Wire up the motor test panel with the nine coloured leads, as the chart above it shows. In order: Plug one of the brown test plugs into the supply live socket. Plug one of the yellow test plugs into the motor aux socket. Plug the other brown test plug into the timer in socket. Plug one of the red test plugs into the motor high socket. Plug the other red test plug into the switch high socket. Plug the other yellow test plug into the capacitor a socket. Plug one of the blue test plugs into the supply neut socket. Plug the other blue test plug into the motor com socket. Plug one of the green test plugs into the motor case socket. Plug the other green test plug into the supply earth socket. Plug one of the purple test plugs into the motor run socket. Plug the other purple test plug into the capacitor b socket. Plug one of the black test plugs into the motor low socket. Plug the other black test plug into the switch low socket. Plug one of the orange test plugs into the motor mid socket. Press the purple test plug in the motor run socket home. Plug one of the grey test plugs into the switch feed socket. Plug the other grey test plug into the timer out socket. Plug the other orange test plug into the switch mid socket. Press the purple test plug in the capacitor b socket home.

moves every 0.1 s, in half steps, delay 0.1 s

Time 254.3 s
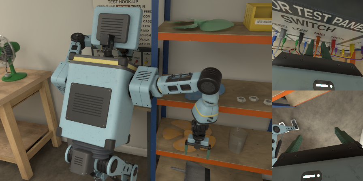C526 R582726493500600500593500464110e580597472 L479629665519574564596501472024e392582630

L491462404498498500500e499486492
L508496394e523484491
L533518391e554480487
L549526394e577482484
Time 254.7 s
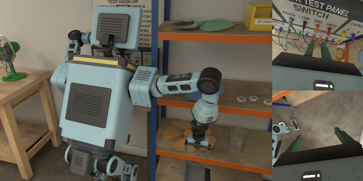C526 R581726493500600500593500464110e580597472 L479625646518574564596500472024e397579628

L556528397e589484480
L558528399e594488474
L558528399e597490467
L558528399e598494459
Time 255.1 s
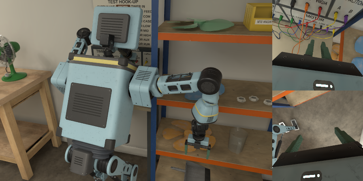C526 R582726493500600500593500464110e580597472 L491631623518575564596500473024e417576622

L556528399
L553526404
L542520425
L529516447
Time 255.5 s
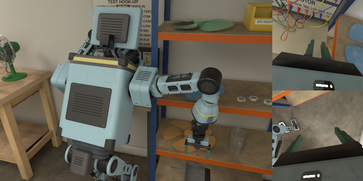C526 R582726493500600500593500464110e580597472 L503637602518575564596501473024e436576612

L514508474
L503502492
hold
hold
